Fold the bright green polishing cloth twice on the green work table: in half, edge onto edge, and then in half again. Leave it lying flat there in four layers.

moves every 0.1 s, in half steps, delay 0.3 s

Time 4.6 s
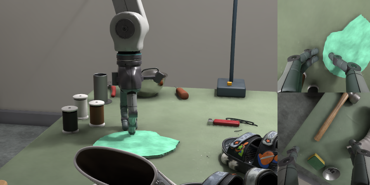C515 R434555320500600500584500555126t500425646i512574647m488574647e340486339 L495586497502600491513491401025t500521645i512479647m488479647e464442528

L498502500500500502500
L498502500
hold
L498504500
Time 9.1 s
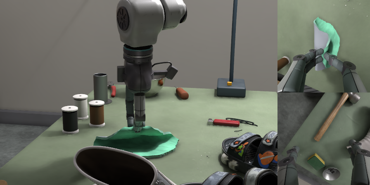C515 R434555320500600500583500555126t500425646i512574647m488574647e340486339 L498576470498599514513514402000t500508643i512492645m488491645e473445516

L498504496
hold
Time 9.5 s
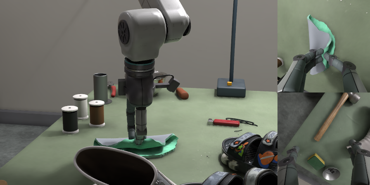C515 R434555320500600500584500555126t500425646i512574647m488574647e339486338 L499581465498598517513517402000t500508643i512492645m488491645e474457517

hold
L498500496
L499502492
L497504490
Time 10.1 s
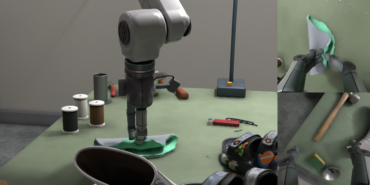C515 R434555320500600500584500555126t500425646i512574647m488574647e340486339 L499582465498598517513517402000t500508643i512492645m488491645e474458517

L499496494500500500500t500510501i500490501m500491501
L499496494t500517502i500484501m500485501
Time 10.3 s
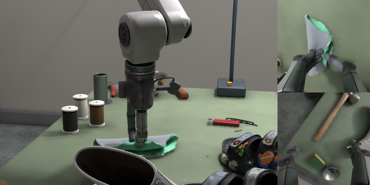C515 R434555320500600500584500555126t500425646i512574647m488574647e340486339 L499582464498598517513517402000t500508643i512492645m488491645e474460517

L499496492t500516502i500485501m500485502
L499496492m500490501
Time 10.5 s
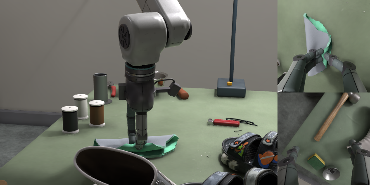C515 R434555320500600500583500555126t500425646i512574647m488574647e340486339 L499583463498598517513517402000t500508643i512492645m488491645e474461517

L499494494t500502500i500498500m500497500
L500486498498494500500t500505500i500495500m500495500
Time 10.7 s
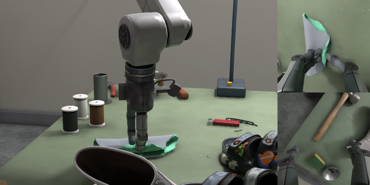C515 R434555320500600500583500555126t500425646i512574647m488574647e340486339 L499583462498598517513518402014t500516644i512485646m488485646e474462517

L500476498496484500500t500505500i500494500m500495500
L498468500494474499500m500495500
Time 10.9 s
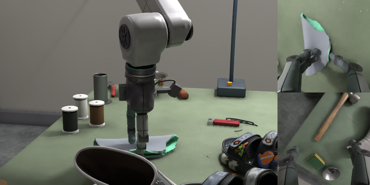C515 R434555320500600500583500555126t500425646i512574647m488574647e340486339 L499583461498598517513517402031t500525645i512477646m488477647e474463517

L494466499494468497500i500497500
L492468501492464497500
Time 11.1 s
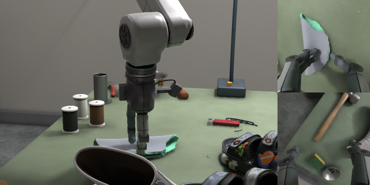C515 R434555320500600500583500555126t500425646i512574647m488574647e340486339 L500582460498599517514517403033t500526645i512476646m488476646e474462517

L488476503492462497500
L483482508492462497500
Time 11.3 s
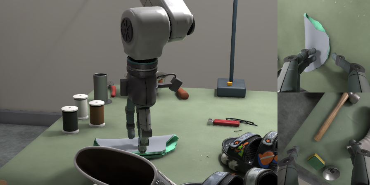C515 R434555320500600500584500555126t500425646i512574647m488574647e340486339 L500579460496599515523515404041t500530645i512472647m488472647e474459517

L477484511492462497500
L474484513493462495500
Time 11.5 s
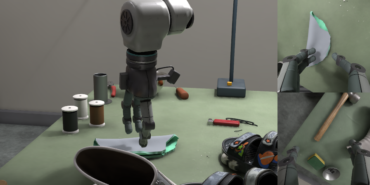C515 R434555320500600500583500555126t500425646i512574647m488574647e340486339 L499577460496599513532513406042t500530645i512471647m488471647e474454517

L472486513493462495500
L472488513493462493500e492472503
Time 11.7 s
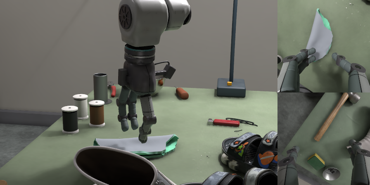C515 R434555320500600500584500555126t500425646i512574647m488574647e340486339 L498575460495600509547510412043t500530645i512471647m488471646e473449516

L472490513495464493500
L472492513495464493500
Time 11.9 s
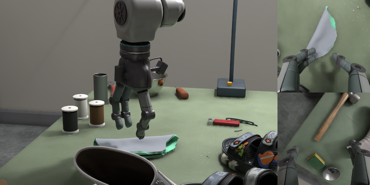C515 R434555320500600500584500555126t500425646i512574647m488574647e340486339 L495574462496600505559507419043t500530645i512471647m488471646e472444516

L472496513494464495500
L475496511495462493500
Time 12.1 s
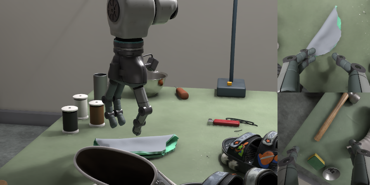C515 R434555320500600500584500555126t500425646i512574647m488574647e340486339 L493573463497600503567504426043t500530645i512471647m488471646e471440516

L477498509497462494500
L477498509497464494500
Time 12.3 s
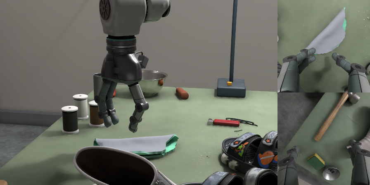C515 R434555320500600500584500555126t500425646i512574647m488574647e340486339 L490572464500600500578500438043t500530645i512471647m488471646e471437516

L475500509497464492500
L477502509497464492500
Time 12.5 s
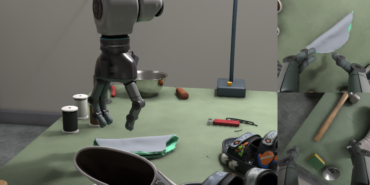C515 R434555320500600500583500555126t500425646i512574647m488574647e340486339 L488572465501600499584498446043t500530645i512471647m488471646e470435516

L477504507499462492500
L475506507499462492500
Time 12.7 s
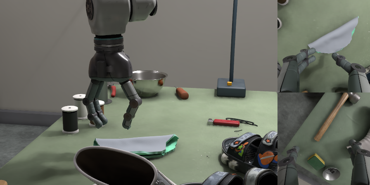C515 R434555320500600500583500555126t500425646i512574647m488574647e340486339 L485572466505600498592495461043t500530645i512471647m488471646e470433515

L477506507499462492500
L477506507499462492500
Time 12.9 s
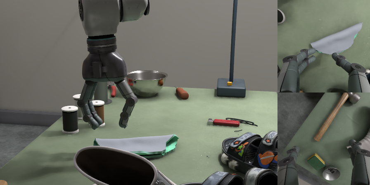C515 R434555320500600500583500555126t500425646i512574647m488574647e340486339 L483573467508600498596491473043t500530645i512471647m488471646e470432514

L479508508501464492500
L483506504501474494500
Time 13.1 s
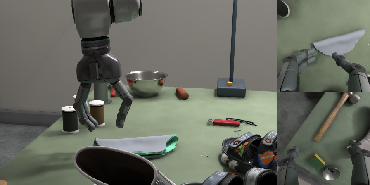C515 R434555320500600500583500555126t500425646i512574647m488574647e340486339 L481574467511599498598489486043t500530645i512471647m488471646e470433514

L488502503500482496500
hold
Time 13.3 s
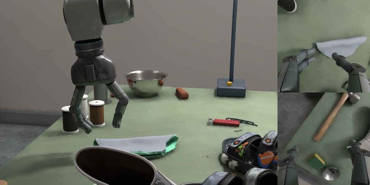C515 R434555320500600500583500555126t500425646i512574647m488574647e340486339 L479575468514599500599486499043t500530645i512471647m488471646e470434515

L496498502
hold
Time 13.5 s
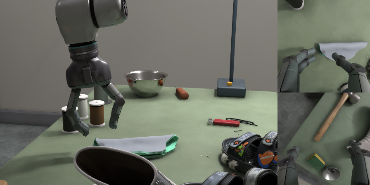C515 R434555320500600500583500555126t500425646i512574647m488574647e340486339 L478576469516599502598484509043t500530645i512471647m488471646e470437516

hold
hold
